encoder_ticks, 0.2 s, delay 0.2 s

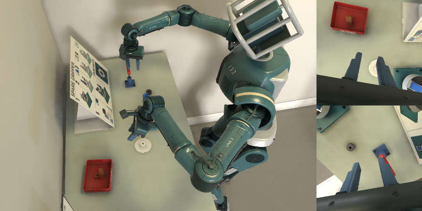R joints 95 18 -89 64 -87 94 -45, 570 -103 1035, 0 0 -100, 100 2 0, 38. L joints 103 68 -96 119 -106 80 63, 478 301 1056, 45 7 -89, 17 -99 0, 32. Torso joints 420. Base. Camera 249 908 2006, 12 -63 -77, -98 -18 -1
3126,2254,1035,2781,1059,3120,1540,38,3223,2818,952,3405,840,2954,2761,32,420,0,0,2048

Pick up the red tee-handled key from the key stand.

3109,2237,1027,2634,1039,3104,1182,38,3223,2818,952,3405,840,2954,2761,32,420,0,0,2048
